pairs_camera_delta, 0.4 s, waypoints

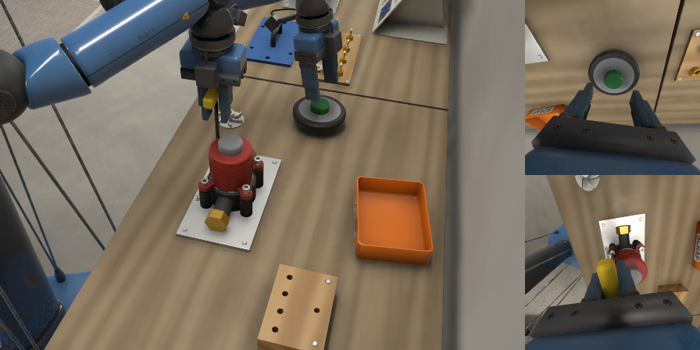R -78 -107 901, -2 72 69, 98 16 -15, 22. L 119 -181 1077, 16 79 59, 55 -57 61, 66. Base. Camera 711, 2 -72 -70

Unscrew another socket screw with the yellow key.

R: position x=+0 y=+6 z=+6 rotation rx=+0.0 ry=+0.3 rz=+0.1 grip=-22 | L: rotation rx=+0.0 ry=+0.0 rz=-0.1 | base forward=+0 left=+0 turn_left=+0.0
